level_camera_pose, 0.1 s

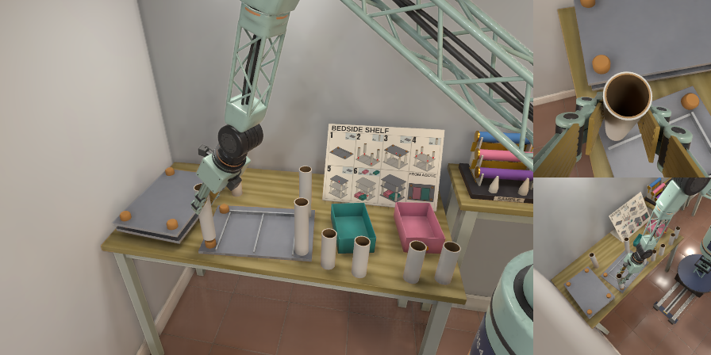R -235 684 945, -44 83 34, 61 0 79, 43. Base. Camera 876, -3 54 84, 100 5 0
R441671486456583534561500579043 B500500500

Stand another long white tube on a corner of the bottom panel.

R442672486455583534561500580042
